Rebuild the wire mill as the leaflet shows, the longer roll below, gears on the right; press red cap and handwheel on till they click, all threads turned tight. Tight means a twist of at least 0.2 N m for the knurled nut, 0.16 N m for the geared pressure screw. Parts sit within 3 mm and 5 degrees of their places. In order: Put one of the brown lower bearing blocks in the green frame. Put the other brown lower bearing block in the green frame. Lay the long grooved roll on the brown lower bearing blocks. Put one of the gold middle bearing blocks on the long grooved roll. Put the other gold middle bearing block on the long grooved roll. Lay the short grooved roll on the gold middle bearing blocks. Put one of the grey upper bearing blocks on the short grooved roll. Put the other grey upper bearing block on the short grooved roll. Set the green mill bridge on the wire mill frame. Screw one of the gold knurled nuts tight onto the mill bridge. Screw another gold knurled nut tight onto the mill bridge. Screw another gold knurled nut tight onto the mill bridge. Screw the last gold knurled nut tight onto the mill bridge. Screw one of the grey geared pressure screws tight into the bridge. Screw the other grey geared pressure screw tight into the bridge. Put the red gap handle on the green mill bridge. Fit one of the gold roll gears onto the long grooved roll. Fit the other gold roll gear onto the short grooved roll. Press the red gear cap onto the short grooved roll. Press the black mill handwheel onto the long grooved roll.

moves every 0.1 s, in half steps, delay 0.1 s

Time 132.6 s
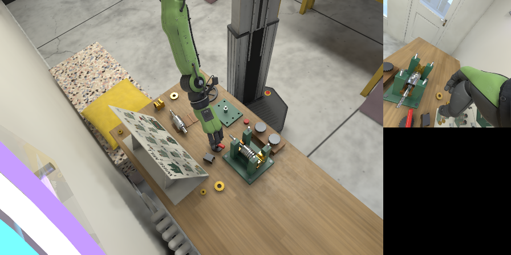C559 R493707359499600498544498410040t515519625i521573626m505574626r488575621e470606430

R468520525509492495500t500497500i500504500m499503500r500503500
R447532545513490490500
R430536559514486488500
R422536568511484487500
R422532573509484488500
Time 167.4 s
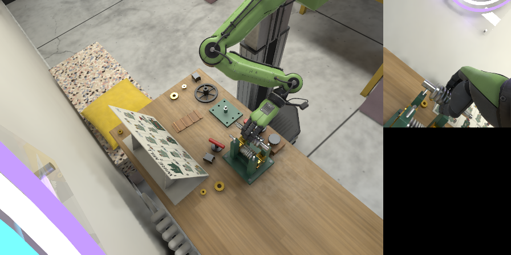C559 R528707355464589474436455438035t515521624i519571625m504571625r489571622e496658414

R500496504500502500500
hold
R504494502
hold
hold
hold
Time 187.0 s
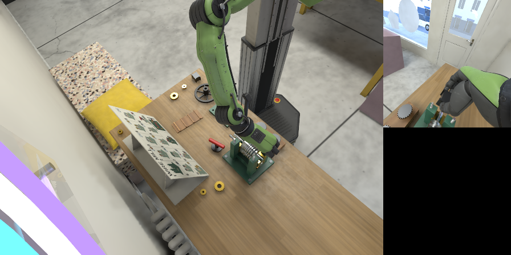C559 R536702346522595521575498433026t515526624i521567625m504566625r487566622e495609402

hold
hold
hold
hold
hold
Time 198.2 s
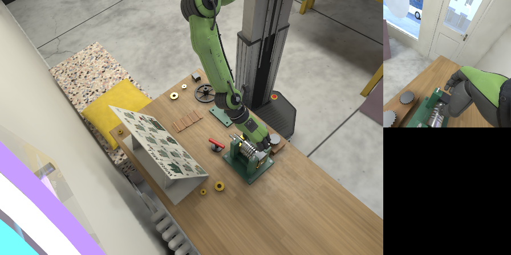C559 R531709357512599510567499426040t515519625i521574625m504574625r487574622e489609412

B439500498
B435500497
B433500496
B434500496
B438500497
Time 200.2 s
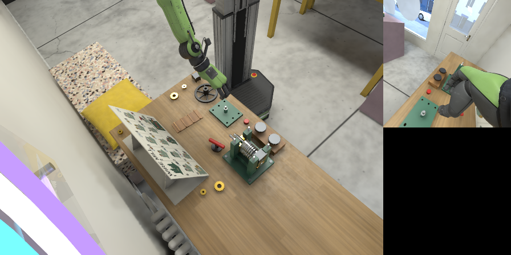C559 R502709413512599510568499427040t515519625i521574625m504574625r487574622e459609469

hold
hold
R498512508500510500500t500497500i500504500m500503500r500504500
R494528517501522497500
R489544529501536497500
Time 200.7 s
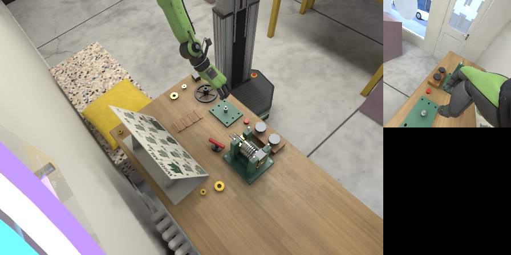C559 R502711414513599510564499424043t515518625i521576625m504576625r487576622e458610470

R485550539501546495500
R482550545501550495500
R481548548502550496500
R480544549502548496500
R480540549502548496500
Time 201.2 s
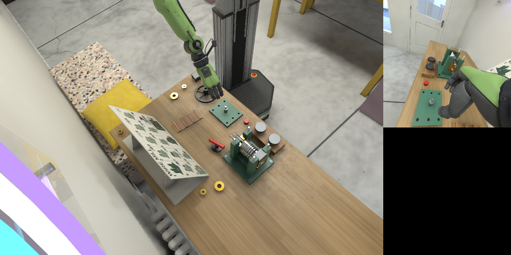C559 R498724424520598504527498404046t515517625i521577625m504577625r487578622e449621480

R478536550502550496500
R477534552503550498500
R477530552502550499500
R477526552503548501500
R477522555504548502500
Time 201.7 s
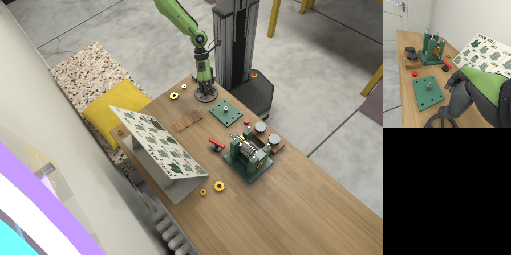C559 R492733438523597495481500402046t515517625i521577625m504577625r487578622e442637497

R475518556505550504500
R473512562506550506500
R470504568507548508500
R465496576506546510500
R461488580506546515500
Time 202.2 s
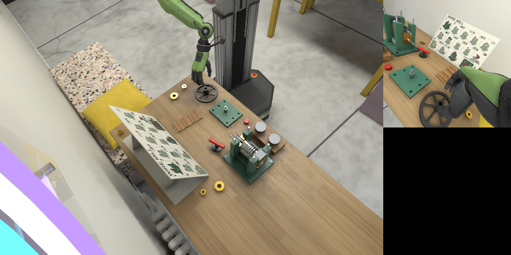C559 R485736454515598491439502421046t515517625i521577625m504577625r487578622e441647511

R457478585506542518500
R456470588505538520500
R464470569503526517500
R478478545503516512500
R489488520502508508500
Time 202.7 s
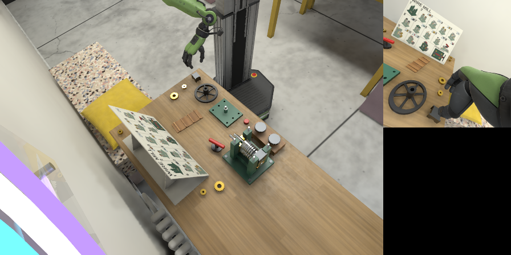C559 R474729474498600492417494444046t515517625i521577625m504577625r487578622e439644515

hold
hold
hold
R500504500
R500518500e499514498
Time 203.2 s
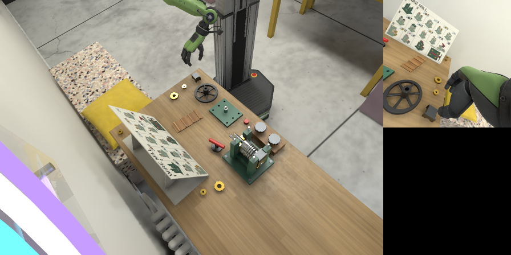C559 R473729475496600493416492446046t515517625i521577625m504577625r487578622e439644517

R501534502e499532498
R501548502e500548504
R501552502e502552508
R501550502e500548504
R503540501e499538494
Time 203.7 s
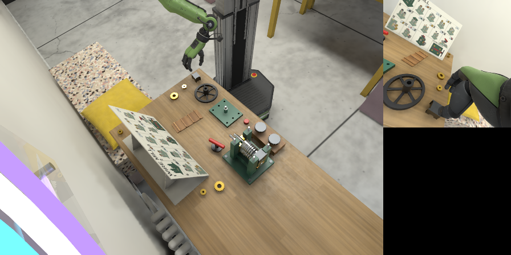C559 R473740476496600493416493446046t515517625i521577625m504577625r487578622e439653517

R503524501e498522489
Re499506494
hold
hold
hold
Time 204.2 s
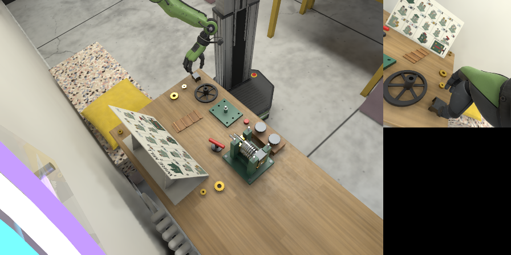C559 R473744476496600493416492446046t515517625i521577625m504577625r487578622e438659516

R499500498
R499508498t500501500i500498500m500499500r500499500
R498524497503502498500
R498540497505502497500
R498552497509502495500
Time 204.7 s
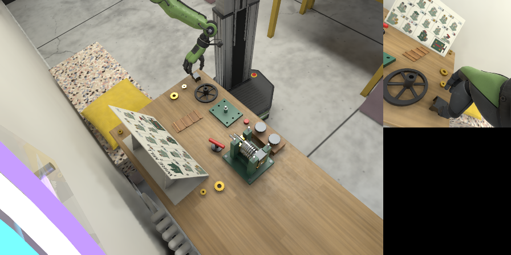C559 R473747475496600495416494447044t515517625i521576625m504576625r487577622e439662519

R499550498507502496500
R501538497504502495500
R502522499502502496500
R500510500502500499500
R500502500
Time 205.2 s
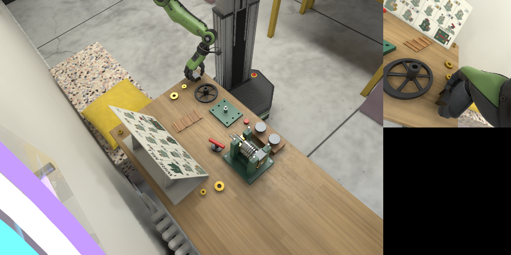C559 R473757475500600499414500448043t515518625i521576625m504576625r487577622e443673528

hold
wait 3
R498498501
hold
hold
hold
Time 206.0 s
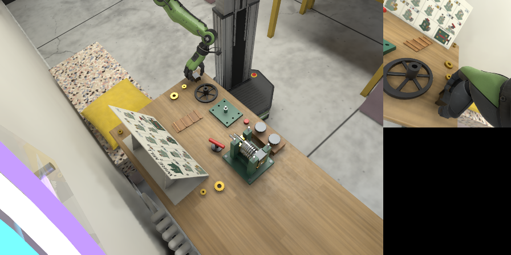C559 R472757475500600499415499448043t515518625i521576625m504576625r487577622e443672528

Rt500509500i500492500m500492500r500491500
Rt500512500i500489500m500488500r500488500
Rt500502500i500499500m501500500r500494500
Rt501509498i499496499m500498499r500495500
Rt501517495i499491498m500497499r500497499
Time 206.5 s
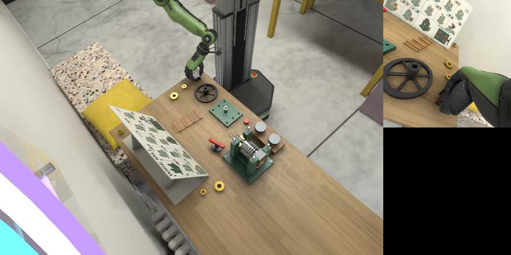C559 R472757475500600500415499448031t515525625i521569625m504571625r487568622e443672528

Rt502523493i499487497m500493498r501495499
Rr501495498
R500500500t501521493i500487496m500494498
Rm500495499
Rr500497499
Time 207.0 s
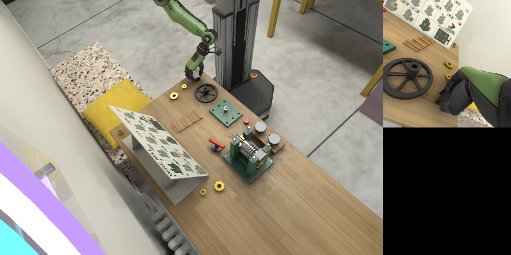C559 R472757475500600499415499448026t516527624i521568625m504568625r487566622e443673528

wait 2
R499476498497500502500
R497452495492498507500
R496442470489490509500
R495444440488482511500
R495464412489478513500
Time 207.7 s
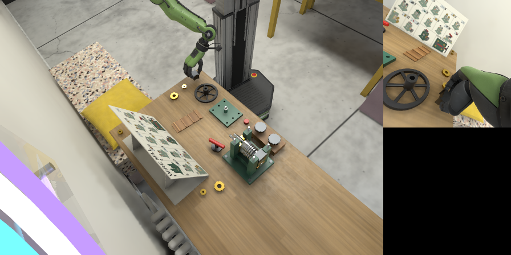C559 R471748470495600493418492444026t516527624i521568625m504568625r487566622e440664520

R494488395492478509500
R497500386493476504500
R504500387493472500500t499521493
R512500389492468493500
R518500395491464489500
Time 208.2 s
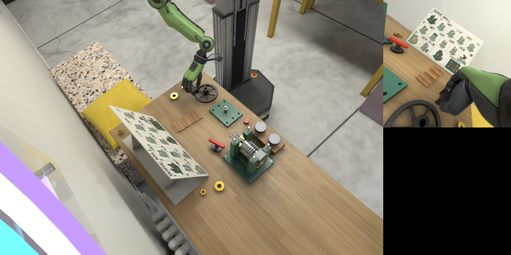C559 R471746442493598484433483427026t516527624i521568625m504568625r487567622e441662507

R519496406491462489500
R519488413492460491500
R517480421493460492500
R513474427494458494500
R512468433495458496500
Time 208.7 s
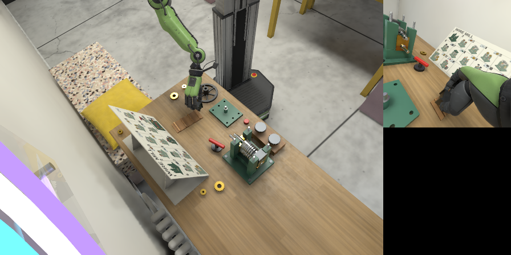C559 R475744418508597478461483410026t515527624i521568625m504568625r487567622e443659499

R511462438496456498500
R509456444498456501500
R507452448502456503500
R509450451505456504500
R510444453506456506500
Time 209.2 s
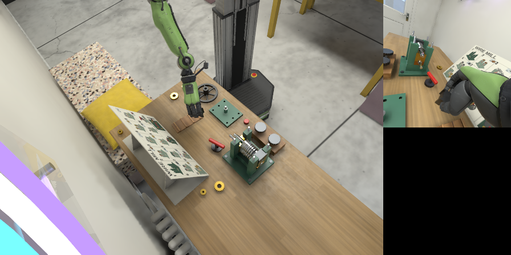C559 R478733403517597483501483402026t515527624i521568625m504568625r487567622e445644487

R509440456507458508500
R508438458508458509500m501494498
R509434460508460509500
R507428461508462509500
R505426465509464508500
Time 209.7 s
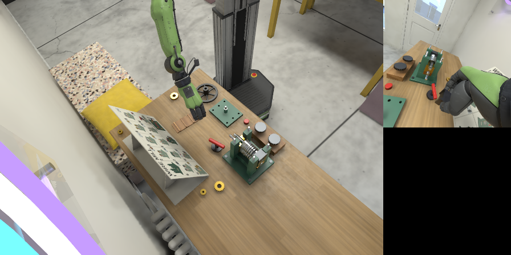C559 R480717392513599496539491408026t515527624i521568625m505568625r487567622e455627473

R504424470508466509500
R503436477506474506500
R502454487505484504500
R501476495502492503500
hold
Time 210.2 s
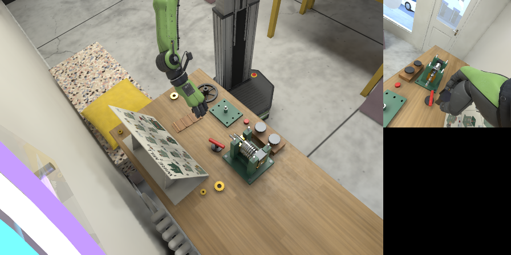C559 R480701386507600504560499420026t515527624i521568625m505568625r487567622e465618465

hold
B500500501
B500500511
R501498502500500500500 B500500526
R504498500 B500500536
B500500533
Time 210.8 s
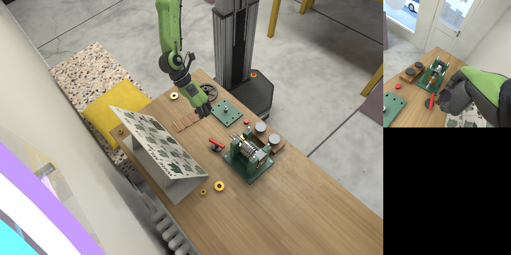C559 R486701384507600504563499422026t515527624i521568625m505568625r487567622e469618462

B501500518
R497498502 B509500510
B523500514
B535501524
R514502488 B537501527
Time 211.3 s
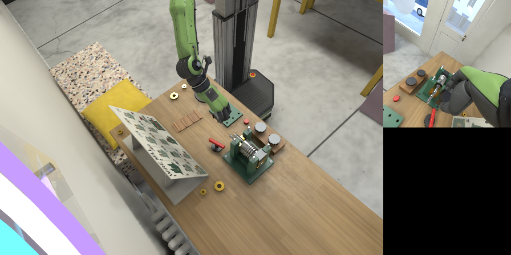C559 R502700378507600504569498428026t515527624i521568625m505568625r487567622e479618452

R516502491 B529501521
R500496504
R486490515
hold
hold
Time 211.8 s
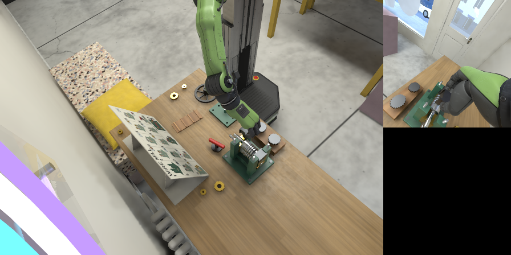C559 R523702363506600506573500432026t515527624i521568625m505568625r487567622e494618439

hold
hold
hold
hold
hold
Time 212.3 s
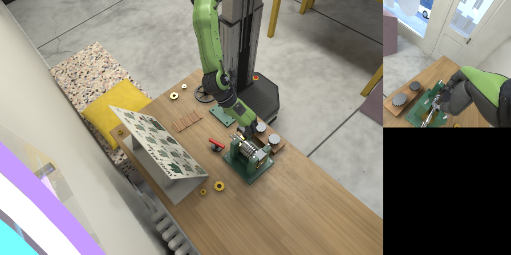C559 R521701364506600506573499432026t515527624i521568625m505568625r487567622e493618439

hold
hold
R503510498e500510500
R501522502e500526500
R499530503e500534500
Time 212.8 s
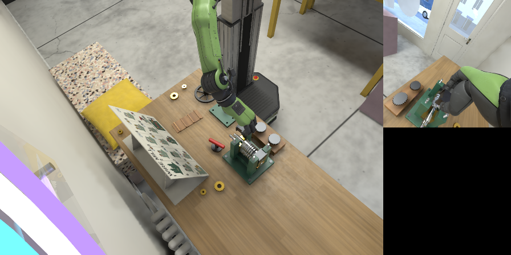C559 R521702365506600505573499432026t515527624i521568625m505568625r487567622e493618440

R500524500e502528499
Re502514499
R502500499t501521494m500493497r500497500
hold
hold
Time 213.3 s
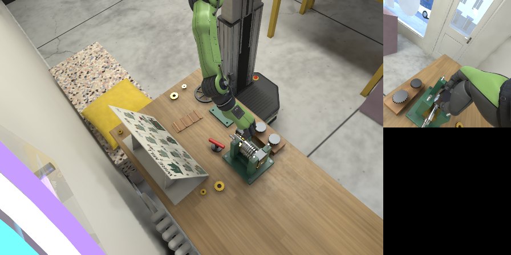C559 R521707365506600505573499432026t515527624i521568625m505567625r487567622e493624439

hold
R500510500498502501500m500494498r501496499
R503520501498504504500
R504532502494508506500
R505538504492510507500
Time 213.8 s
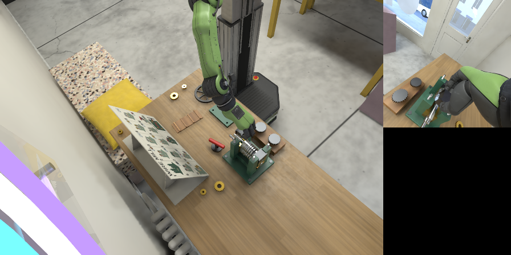C559 R521709365505600504572499431026t515527624i521567625m504567624r488566622e493624439

R501534506494508506500
R500524504496506505500
R501512502497504502500
hold
R500498500
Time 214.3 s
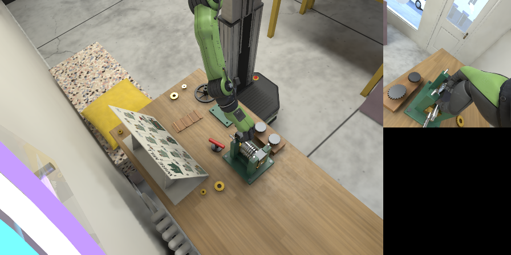C559 R521717366501600499567499426026t516527624i521567625m504567624r488566622e492625439

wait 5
R501496502
hold
R500496500
hold
hold
hold
R503498501499498503500
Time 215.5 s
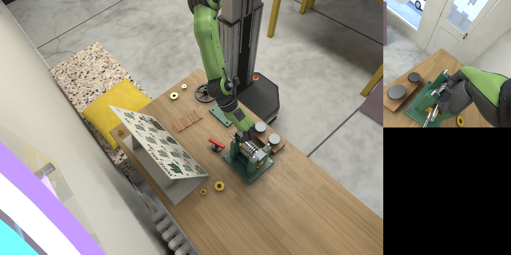C559 R521717366501600499567499426026t516527624i521567625m504567624r488566622e492625440

R502500499499498505500
R502500499500498504500
hold
hold
hold
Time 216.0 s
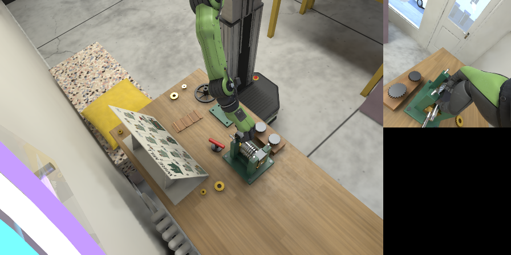C559 R521717366498600499568501427026t516527624i521567625m504567624r488566622e494625439

hold
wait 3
R500500500
R500502500
R500506500e500508500
R502506499e502508499
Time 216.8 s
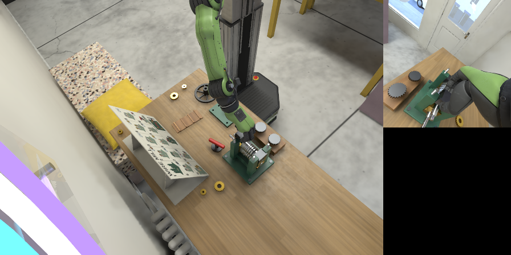C559 R521717366499600499568500427026t516527624i521567625m504567624r488566622e493625439

R503504501
R500502500
hold
R501500502
hold
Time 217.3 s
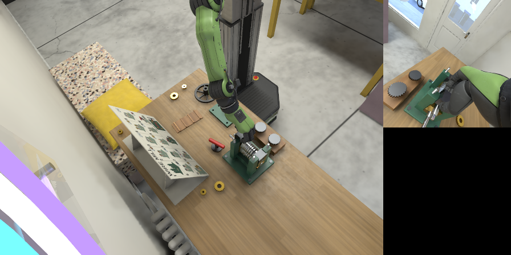C559 R521719366498600499568501427026t516527624i521568625m504567624r488566622e493626439

hold
hold
R500504500e500508500
R500516500e500520500
R502528499e502532499
R502532499t499521493i500488497r500496499e502534499
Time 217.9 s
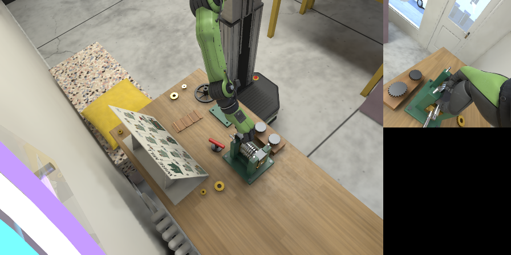C559 R521720366499600499568500427026t516527624i521568625m504567624r488566622e493628439

R500520500e502524499
hold
R501498502
hold
hold
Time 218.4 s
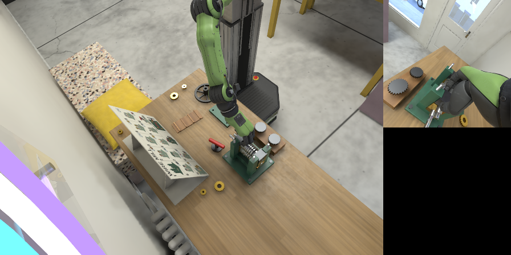C559 R521725366499600499568500427026t515527624i521567625m504567624r487566622e493633439

hold
R500500500t500511497i500494499m500497499r500498500
Rt500499500i500499500m500499500r500499500
Rt500499500i500501500m500502500r500502500
Rt500498500i500503500m500503500r500503500
Rt500497500i500504500m500505500r500504500
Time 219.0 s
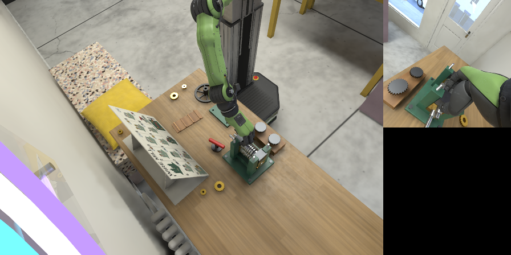C559 R521725366498600499568500427029t516525624i521569625m504567624r487567623e493633439

Rt500495500i500505500m500506501r500508499
Ri500503500m500506501r500506499
hold
Rm500504501
Rr500499500
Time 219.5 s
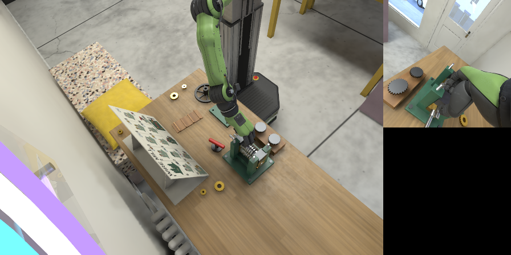C559 R521725366498600499568500427039t515520624i521574625m504574625r487575622e494633439

Rm499503501
Rm499503501
hold
Rm500503501
hold
R500498500
R500484500e500484500
R502466499e502466499
R501452502m500497500e500456500
R500448504e500454500
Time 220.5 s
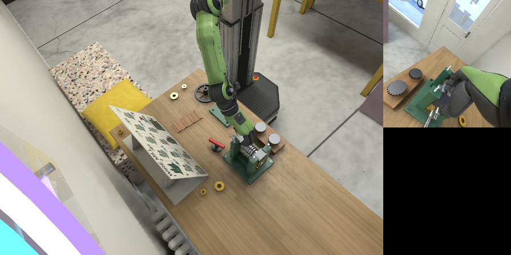C559 R521720365499600499568500427041t516519624i521574625m504578626r487574622e494627439

R499452503e500454500
R501464502e502458499
R501482502e502476499
hold
hold
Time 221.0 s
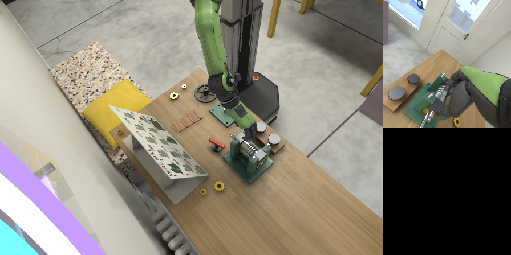C559 R521711366498600499568501427040t516519624i521574625m504574626r487574622e493619439

hold
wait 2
Rt499498501i500503501
Rt499490502i500513502m500507501r500492497
Rt499479501i501520501m501519501r501476482
Rt500474498i502526498m502527500r503466458
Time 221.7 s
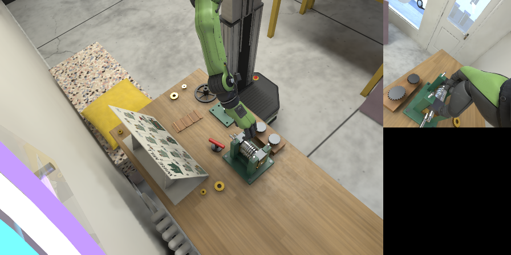C559 R521711366498600499568501427046t515516625i521579627m504576626r487572621e494619439

Rt501479497i502517498m502524499r503477453
Ri501511497m502514498r502492466
Rr500499488
Rr500500495
hold
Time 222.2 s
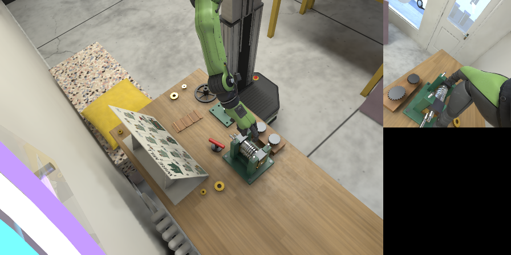C559 R521711366498600499568500427096t515488623i523603625m506606625r490540569e494619439

R500492500r500501498e500492500
R500476500e500476500
R501460502e500462500
R502450503e500454500
R502448503e498454501
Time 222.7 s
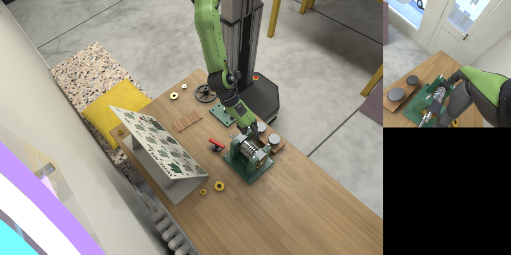C559 R521706365499600499568500427096t516488623i523602626m507606625r490540566e494615439

R499452503e500456500
R498464501e500460500
R500482500e502476499
Re502494499
hold
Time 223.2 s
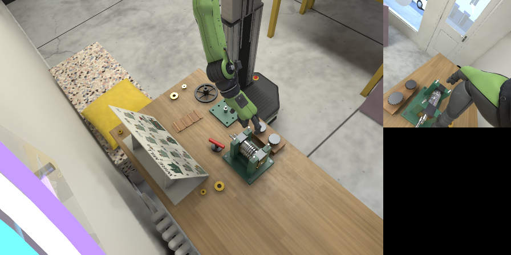C559 R521696366499600499568500427096t516488623i523602626m507606625r490540566e493604439

hold
R500498500
hold
hold
hold
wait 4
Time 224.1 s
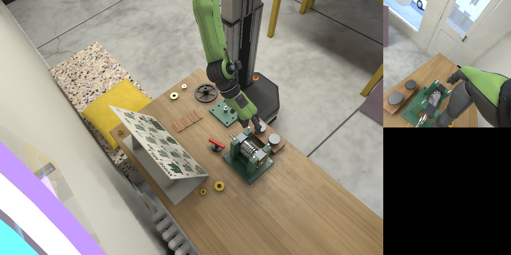C559 R521696365499600499568500427096t516488623i523602626m507606625r490540566e494604439

R486510515503498498500t499507501i501498500m500495500
R471522533508494493500i501497500
R457538553510492490500i501499499m500494500
R451552568512490489500m500496500
R463566575509490492500i500504498
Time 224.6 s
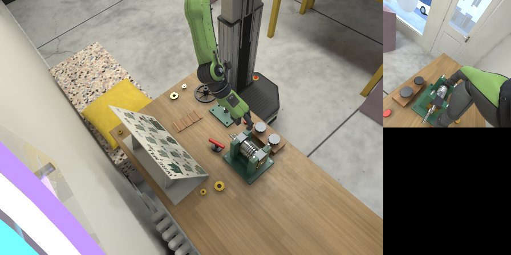C559 R515702374504600505572501430088t515495624i524595627m507600625r490540566e488608442

R478574573506492499500i500504498
R490578571503496505500t500503501i500507498m500498500
R496580572501500509500t501508502i500505499m500496501r500500498
R494576577499502505500t501500500i500502498m500500501r500500499
R488568583499502498500m500501500
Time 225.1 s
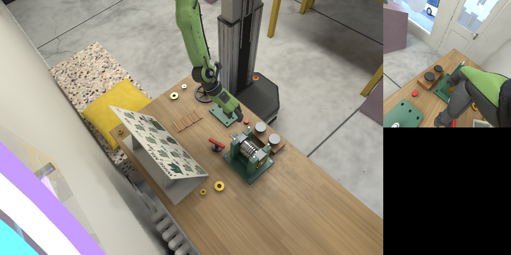C559 R510722394502600508574504433083t515499625i523599627m506596626r490540565e478618449

R481562587500502488500t500496499r500500501
R480560590501502481500
R483560591500502484500
R485558585499504491500
R487546565501504497500
